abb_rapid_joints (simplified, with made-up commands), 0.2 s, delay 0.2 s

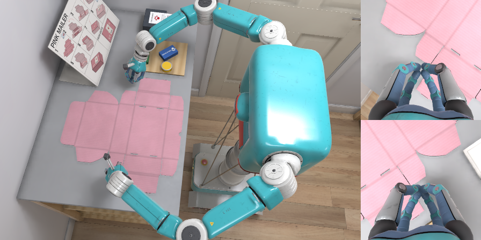R joints 67 48 -70 75 -89 52 -65, 604 -194 912, 29 41 -87, 23 -91 -35, 1, tips 0 -7 120, 5 0 119, 0 7 120, -5 0 119. L joints 60 50 -59 75 -91 58 -70, 601 239 913, 29 -41 -87, -21 -91 36, 7, tips 0 11 123, 9 0 123, 0 -10 123, -9 0 123. Torso joints 481. Base. Camera 366 531 2115, 0 -42 -91, -99 -10 5
T_ROB_R: MoveAbsJ [66.7,47.8,-69.5,74.6,-88.7,51.9,-65.2], v10, fine, tool0;
T_ROB_R: g_MoveTo 0.6;
T_ROB_R: Set_thumb [0.0,-7.3,119.6];
T_ROB_R: Set_index [4.6,0.0,119.2];
T_ROB_R: Set_middle [0.0,6.7,120.1];
T_ROB_R: Set_ring [-4.6,0.0,119.2];
T_ROB_L: MoveAbsJ [59.8,50.5,-58.9,74.9,-91.4,57.6,-69.6], v10, fine, tool0;
T_ROB_L: g_MoveTo 7.2;
T_ROB_L: Set_thumb [0.0,10.8,123.1];
T_ROB_L: Set_index [9.3,0.0,122.8];
T_ROB_L: Set_middle [0.0,-9.9,123.1];
T_ROB_L: Set_ring [-9.3,0.0,122.8];
Set_torso [481.5];
Set_base [0.0,0.0,0.0];

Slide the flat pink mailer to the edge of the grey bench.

T_ROB_R: MoveAbsJ [65.2,45.7,-70.0,71.9,-89.3,50.2,-66.7], v150, fine, tool0;
T_ROB_R: g_MoveTo 5.8;
T_ROB_R: Set_thumb [0.0,-10.6,122.7];
T_ROB_R: Set_index [8.5,0.0,123.1];
T_ROB_R: Set_middle [0.0,9.6,123.0];
T_ROB_R: Set_ring [-8.5,0.0,123.1];
T_ROB_L: MoveAbsJ [58.6,48.4,-59.5,72.3,-92.0,55.9,-71.3], v150, fine, tool0;
T_ROB_L: g_MoveTo 0.0;
T_ROB_L: Set_thumb [0.0,4.9,123.4];
T_ROB_L: Set_index [4.8,0.0,123.0];
T_ROB_L: Set_middle [0.0,-5.0,123.2];
T_ROB_L: Set_ring [-4.8,0.0,123.0];
